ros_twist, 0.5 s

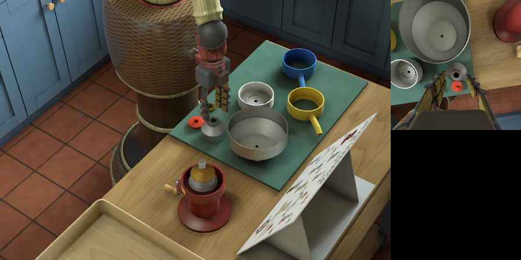R 459 -212 122, 0 0 -100, 0 -100 0, 54. Camera 1427 -1200 1444, -51 48 -71, 71 70 -4

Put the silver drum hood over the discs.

twist: {linear: {x: 0.000, y: 0.000, z: -0.004}, angular: {x: 0.00, y: 0.00, z: 0.00}}
gripper: {position: 0.054}
